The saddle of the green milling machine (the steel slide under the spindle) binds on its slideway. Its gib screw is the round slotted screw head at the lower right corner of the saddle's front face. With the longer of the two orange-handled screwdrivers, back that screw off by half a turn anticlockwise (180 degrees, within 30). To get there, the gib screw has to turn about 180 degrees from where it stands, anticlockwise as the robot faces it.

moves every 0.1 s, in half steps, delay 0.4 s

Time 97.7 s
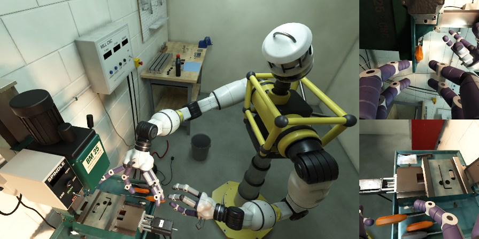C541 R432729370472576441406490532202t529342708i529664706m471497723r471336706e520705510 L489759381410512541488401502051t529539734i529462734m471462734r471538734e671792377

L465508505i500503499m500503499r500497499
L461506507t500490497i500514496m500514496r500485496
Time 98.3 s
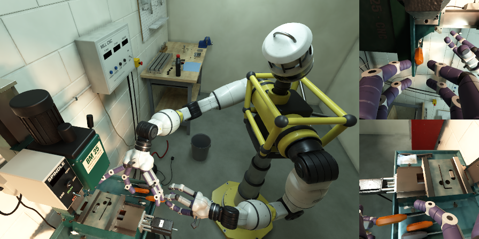C541 R432729370472576441406490532202t529342708i529664706m471497723r471336706e520705510 L482760382409512541488401502042t529534734i529466734m471466734r471534734e665793378

Li500491503m500491503
Li500496501
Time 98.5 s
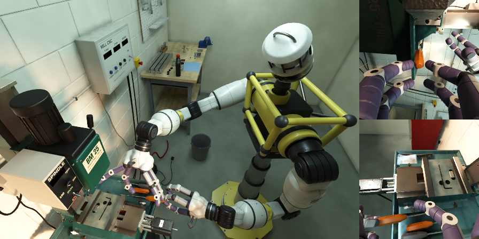C541 R432729370472576441406490532202t529342708i529664706m471497723r471336706e520705510 L478761383409512540488401502030t529529733i529473732m471473732r471526732e660794378

hold
Lt500495500i500506500m500505500r500495500
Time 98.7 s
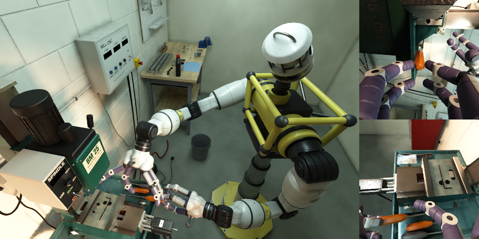C541 R432729370472576441406490532202t529342708i529664706m471497723r471336706e520705511 L475761383409512540487401502030t529529733i529473733m471474733r471526733e658794379

R501498494497500504500
R500498486495500505500 Lm500505500r500495500
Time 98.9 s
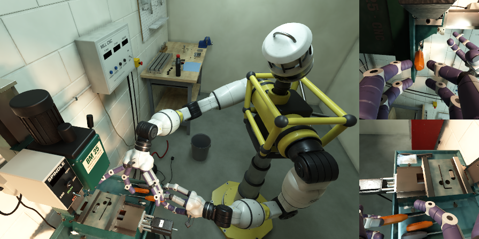C541 R432729370472576441406490532202t529342708i529664706m471497723r471336706e520705510 L475761384409512540487401502039t529533734i529468735m471468735r471532735e657794379

R499498476491502509500 Lt500495500i500506500m500505500r500495500
R500494470488502511500 Li500506500m500505500r500495500
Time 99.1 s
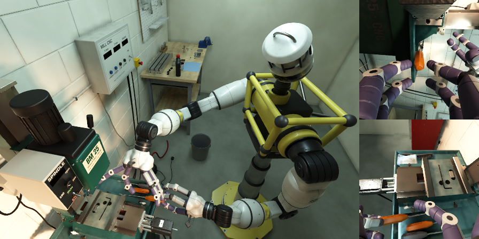C541 R432729370472576441406490532202t529342708i529664706m471497723r471336706e520705511 L475761383409512540487401502040t529533734i529467735m471468735r471532735e657794379

R500494468488502513500 Lt500496500i500506500m500505500r500495500
R498492469488502513500 Lt500501500i500501499m500505500r500495500
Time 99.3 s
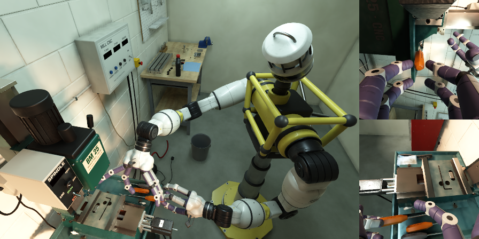C541 R432729369471575440406489532202t529342708i529664706m471497723r471336706e520705511 L475761384409512540487401502031t529528734i529472735m471472735r471528735e657794379

R500496470488500513500 Lt500501500m500505500r500495500
R500494470488500513500e513530496 Lm500505500r500495500
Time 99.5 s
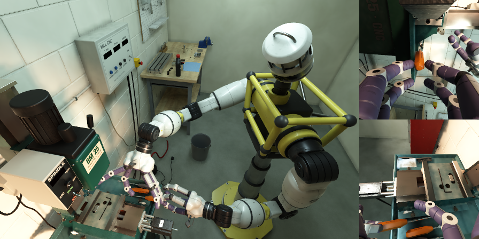C541 R432729366468572438406487533202t529342708i529664706m471497723r471336706e520707511 L475761383409513540487401502026t529526734i529474735m471474735r471526735e657794379

R500494468488502515500 Lm500505500r500495500
R499494466488502515500 Li500501500m500505500r500495500
